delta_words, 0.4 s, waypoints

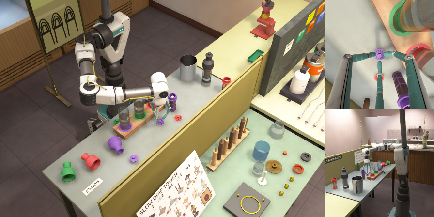R -30 1508 1327, 0 100 1, 21 -1 98, 27, tips 0 -20 200, 17 10 200, -17 10 200. Base. Camera 1546, -1 73 68, 100 1 0

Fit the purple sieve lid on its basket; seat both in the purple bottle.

R down 19 near 1 close 18t500511500i492495500m509495500 B500500500
